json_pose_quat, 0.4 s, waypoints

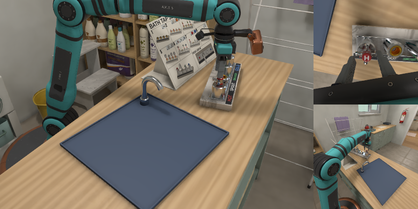R 779 -137 143, 0 0 -100, 2 100 0, 46. Base. Camera 567 -1078 652, -2 82 -58, 100 2 -1
{"arm": {"position": [0.779, -0.137, 0.143], "rotation": [0.001, -0.011, -1.000, 0.001], "gripper": 0.046}, "base": [0.000, 0.000, 0.000]}

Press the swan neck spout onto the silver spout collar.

{"arm": {"position": [0.619, -0.145, 0.181], "rotation": [0.009, -0.215, -0.976, -0.005]}}
